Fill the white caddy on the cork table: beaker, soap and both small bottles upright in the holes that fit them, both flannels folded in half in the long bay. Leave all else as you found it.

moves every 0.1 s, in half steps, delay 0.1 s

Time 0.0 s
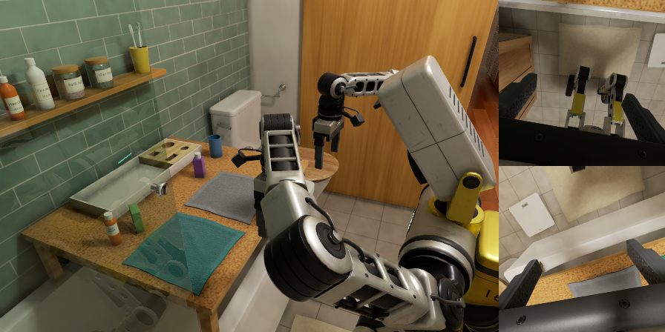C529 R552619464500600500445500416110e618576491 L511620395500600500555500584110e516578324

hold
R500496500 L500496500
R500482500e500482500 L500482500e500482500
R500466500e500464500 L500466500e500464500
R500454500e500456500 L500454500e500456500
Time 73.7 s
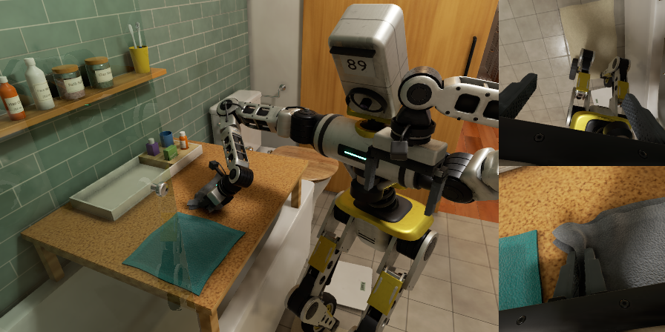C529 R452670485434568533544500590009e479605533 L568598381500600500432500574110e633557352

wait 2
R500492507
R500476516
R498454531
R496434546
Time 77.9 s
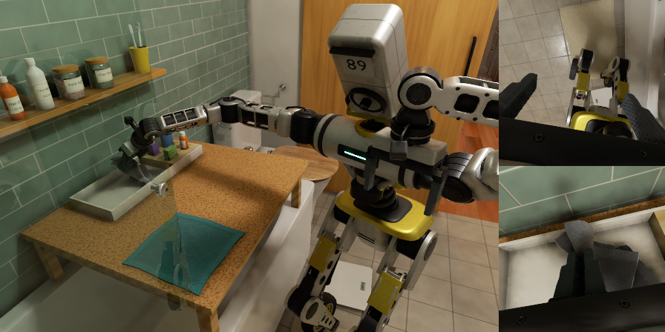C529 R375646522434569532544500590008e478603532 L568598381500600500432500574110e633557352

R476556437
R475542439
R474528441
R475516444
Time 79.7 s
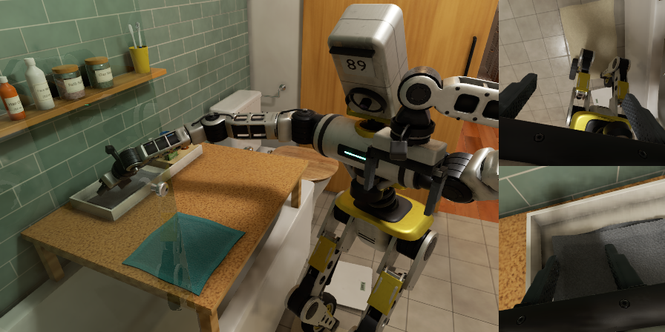C529 R365659497435569532544500590058e467608507 L568598381500600500432500574110e633557352

R546446473498492496497
R571456462498484492500
R593474452496474486500
R604490452497468482500
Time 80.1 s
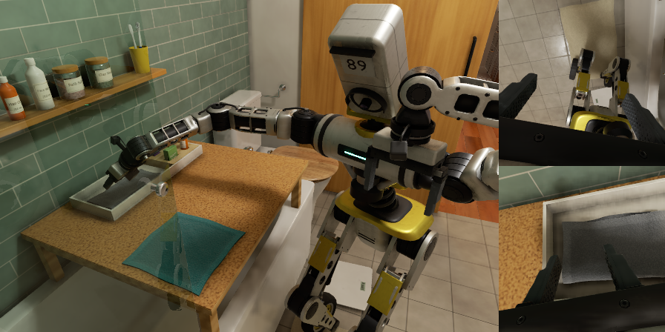C529 R378648490435572525535500594055e470603518 L568598381500600500432500574110e633557352

R606502453500464479496
R603508454506458474500
R603510454510450471497
R610512451511446469500
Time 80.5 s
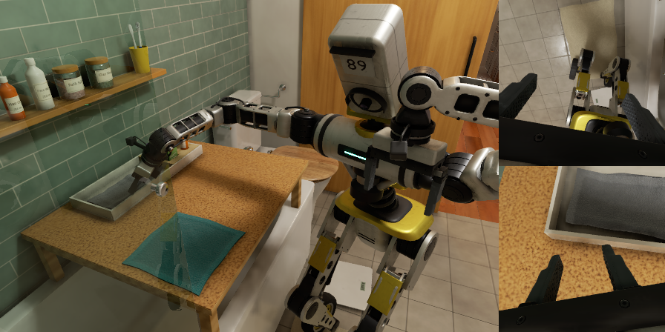C529 R401648480443582508506494600048e477602530 L568598381500600500432500574110e633557352

R618516449510446467500
R623516449510446467500
R627516449512446468495
R627516449512446468500
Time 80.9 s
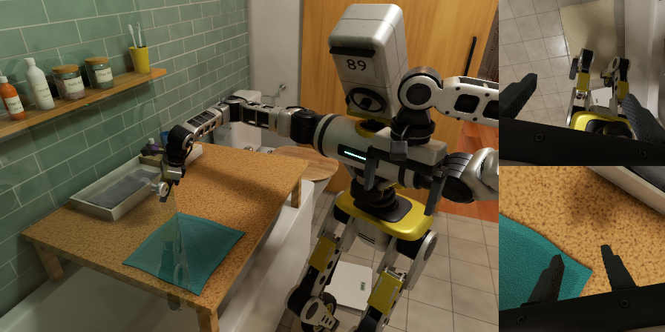C529 R423651471459591497470490595048e481603535 L568598381500600500432500574110e633557352

R625516448510446467497e491490488 Le500500500
R622518453510446467500
R619518456511448469500
R619522456512454472500
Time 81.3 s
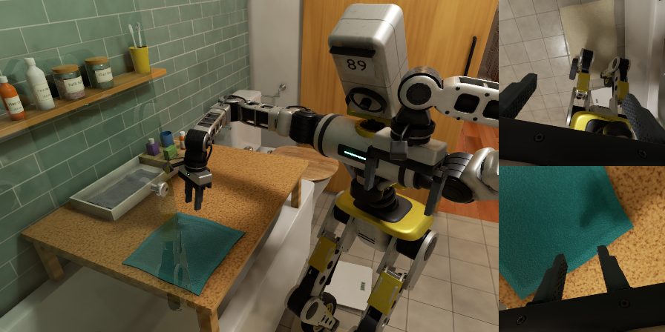C529 R453655459486599494430494571040e479601533 L568598381500600500432500574110e633557352

R617524455512462479500
R610526458510470487500
R600526464508478491500e473494440
R576520473506486494500
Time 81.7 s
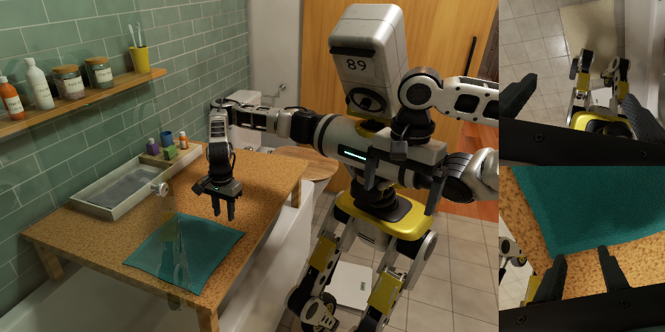C529 R477660450500600501413499550040e473601523 L568598381500600500432500574110e633557352

R547514483505490496500
R523508493
hold
hold
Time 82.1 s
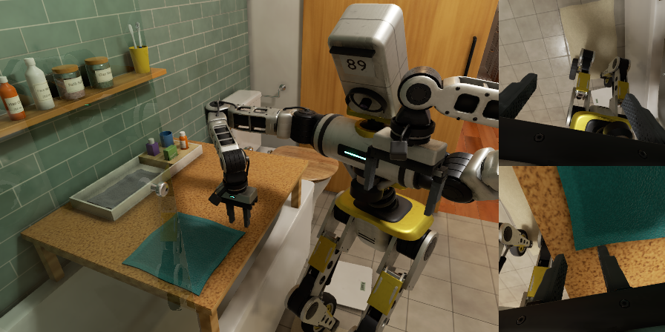C529 R486663447502600504410500544040e469600515 L568598381500600500432500574110e633557352

hold
hold
R498512499
R498524496
R498536496
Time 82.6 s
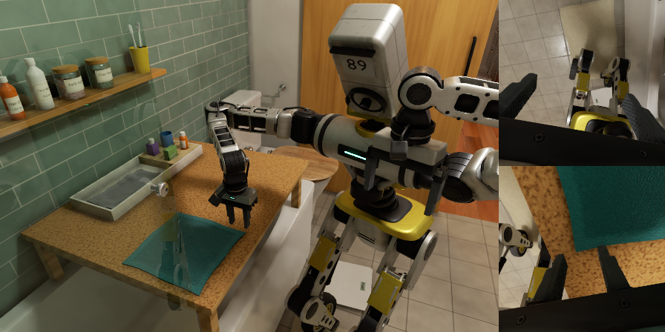C529 R486664447502600504410500544040e469601515 L568598381500600500432500574110e633557352

R498540496
R498536499
R500526500
R500514500
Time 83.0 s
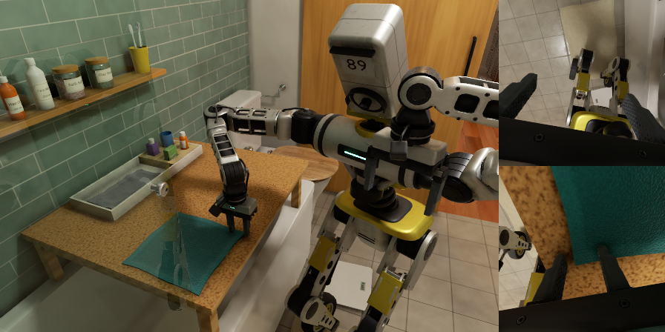C529 R486672446502600504410500544040e469603513 L568598381500600500432500574110e633557352

hold
R500504500500500500460
hold
hold
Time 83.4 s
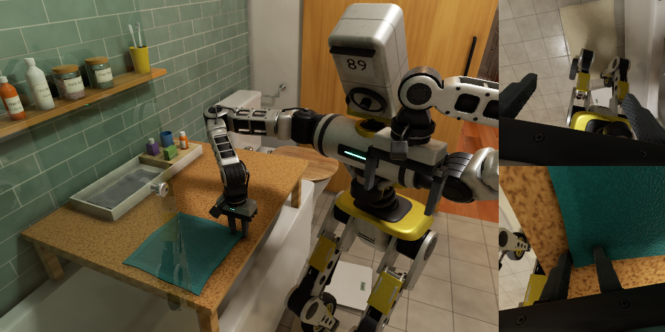C529 R485673446501600504410500544015e469604513 L568598381500600500432500574110e633557352

hold
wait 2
R499492502
R494478506
R482454510
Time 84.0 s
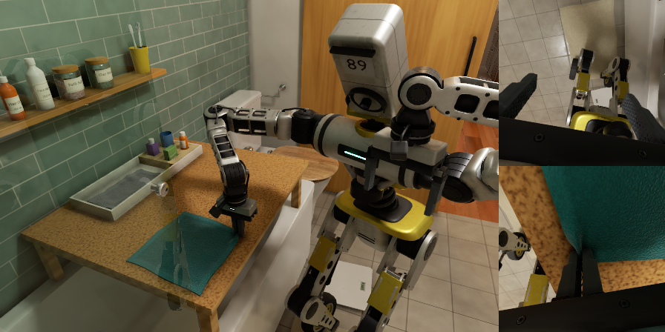C529 R485672446502600504410500544004e469604513 L568598381500600500432500574110e633557352

R472436516
R457430526
R442434536
R427450545
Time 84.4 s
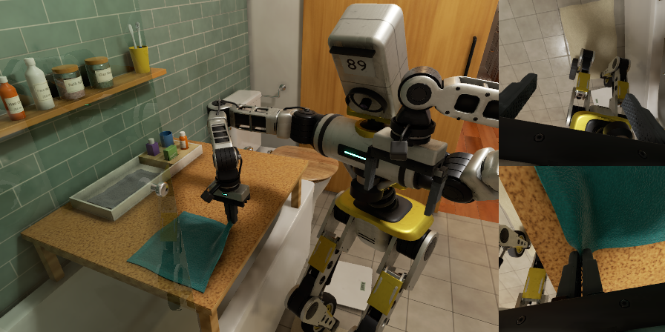C529 R479660450502600504410500544004e471600520 L568598381500600500432500574110e633557352

R420468550
R416490553
R417508551
R426524547
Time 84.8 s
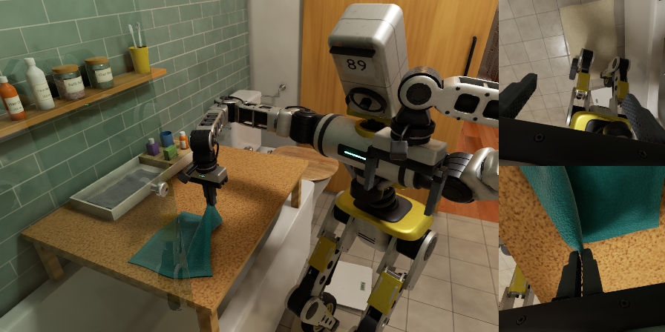C529 R462652460502600504410501544004e476600529 L568598381500600500432500574110e633557352

R438532538
R449540532
R456544528
R461548523
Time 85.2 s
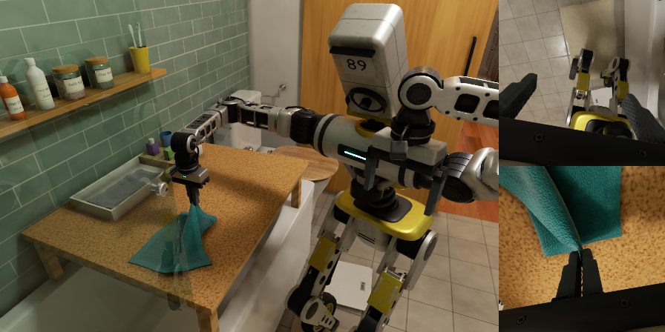C529 R448659469502600504410501544004e478602532 L568598381500600500432500574110e633557352

R467548520
R478540515
R486528508
R494514503
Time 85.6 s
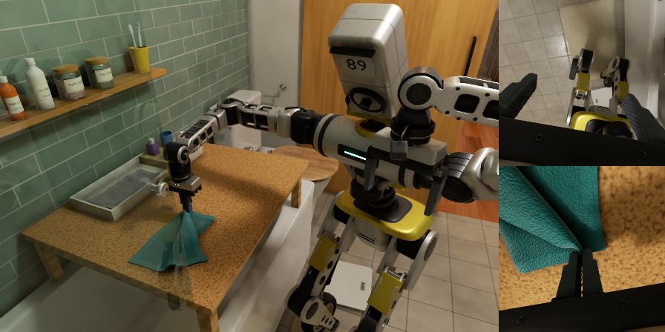C529 R441669474502600504410500544004e478604532 L568598381500600500432500574110e633557352

R497504501500500500520
hold
hold
hold
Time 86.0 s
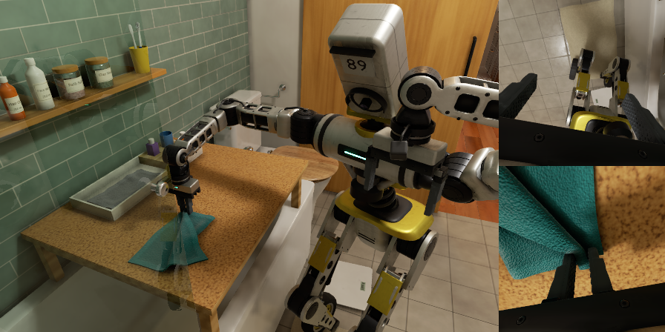C529 R440671474502600504410500544024e478604532 L568598381500600500432500574110e633557352

hold
hold
R500488500e500490500 Le502500501
R500474496500500500503
R506460474
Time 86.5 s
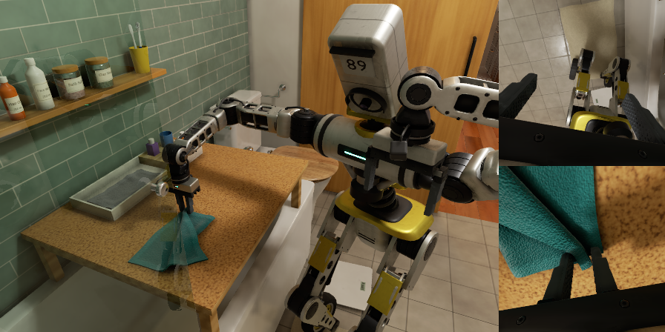C529 R440670474502600504410500544024e478603532 L568598381500600500432500574110e633557352

R519456448497500501504
R529468422494500503500
R537484406494500503505
R541492399494500503500
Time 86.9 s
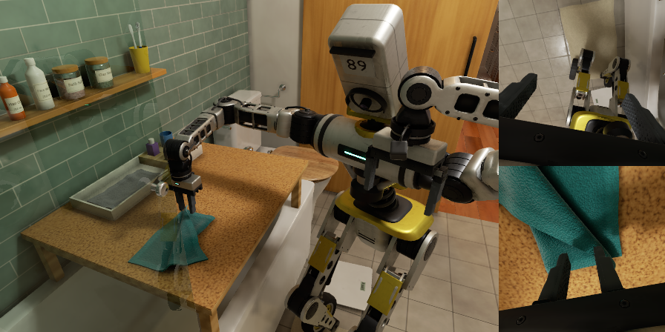C529 R445661461500600501410500544037e475601527 L568598381500600500432500574110e633557352

R541496399493500505505
R541500399491500504500
R541502399491500504500e477490429
R538506407494500503500
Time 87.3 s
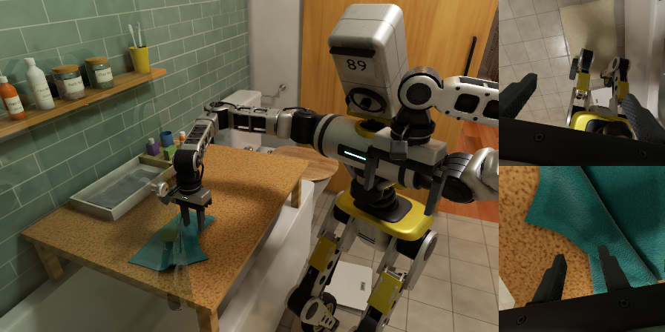C529 R454660439498600495410500544041e469600514 L568598381500600500432500574110e633557352

R534508418495500501500
R524510442
R514508464
R506502482
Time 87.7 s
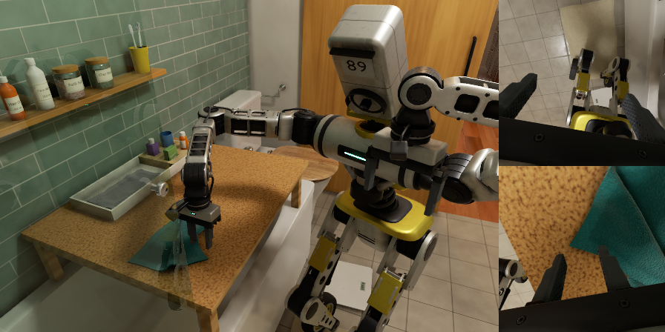C529 R460662423496600493410500544041e466600500 L568598381500600500432500574110e633557352

hold
hold
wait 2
R500512500
R497524501
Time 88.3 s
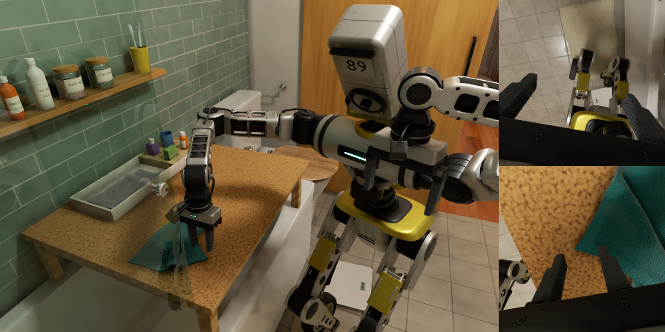C529 R461662422496600492410500544041e466600498 L568598381500600500432500574110e633557352

R496536500
R497542498499498502500
R498538499
R500526500
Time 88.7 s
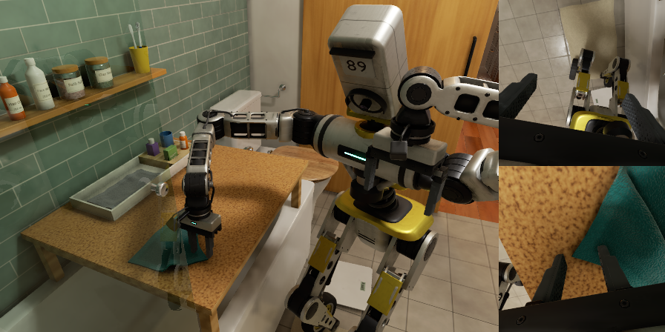C529 R460669422496600492410500544041e465603497 L568598381500600500432500574110e633557352

R500512500
R501504498
R500504500500500500460
hold
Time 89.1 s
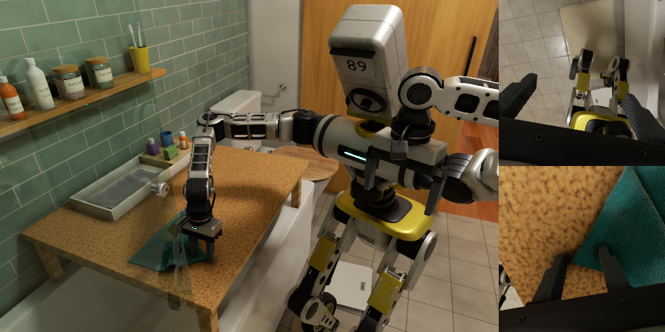C529 R460673422496600492410500544042e465604497 L568598381500600500432500574110e633557352

hold
hold
hold
hold
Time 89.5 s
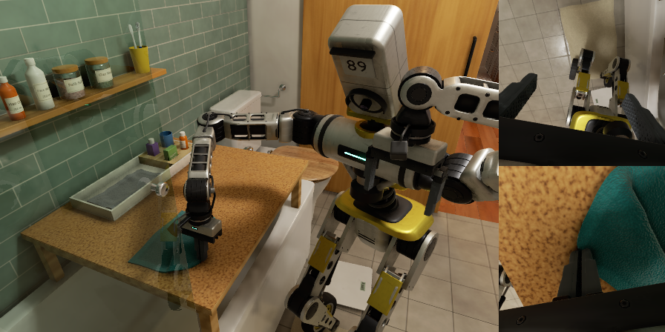C529 R460672422495600492410499544003e465604497 L568598381500600500432500574110e633557352

hold
R502502501
R498492499
R491476499
R478454499498500499500
R461438500497502501500
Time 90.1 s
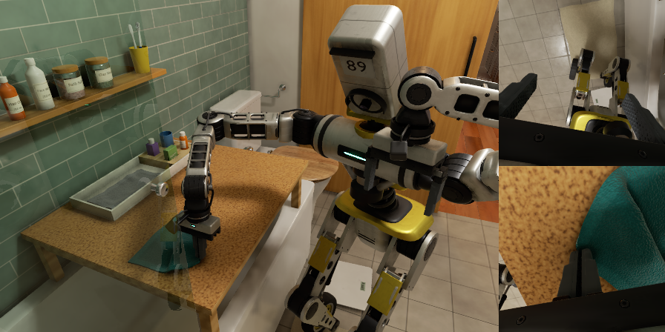C529 R458669421496600492410500543003e465603497 L568598381500600500432500574110e633557352

R438436499495502501500
R418444498495500501500e500478496
R404464497494500503500
R400484497493500505500
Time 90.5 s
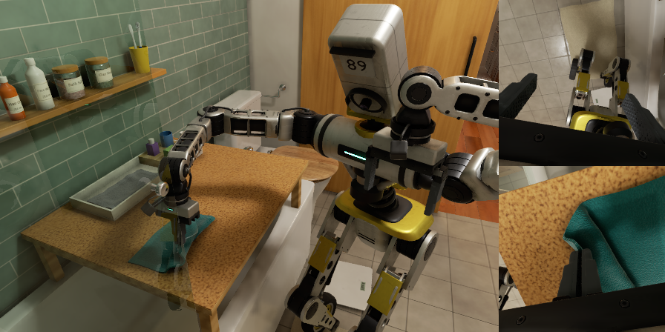C529 R444656421495599488410501544003e466599498 L568598381500600500432500574110e633557352

R403506496493500505500
R409520498494500503500
R423532497495500504500
R437538498
